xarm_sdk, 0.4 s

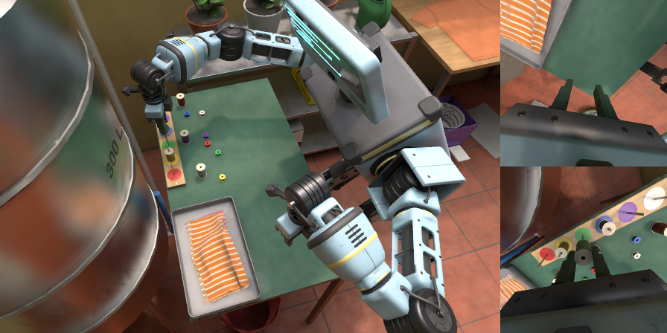R 656 -223 123, 0 -1 -100, -25 -97 1, 29. L 380 272 164, 0 0 -100, -93 -36 0, 40. Base. Camera 588 579 983, -15 -54 -82, -96 27 0
right.set_servo_cartesian([655.6, -222.7, 122.6, 179.5, -0.2, -14.5])
right.set_gripper_position(226)
left.set_servo_cartesian([380.2, 271.9, 164.1, 179.9, 0.2, -68.7])
left.set_gripper_position(311)
base.move(0.0, 0.0, 0.0)

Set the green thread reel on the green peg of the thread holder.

right.set_servo_cartesian([656.1, -222.5, 113.6, 179.5, -0.2, -14.0])
right.set_gripper_position(205)
base.move(-0.1, 0.2, 0.0)
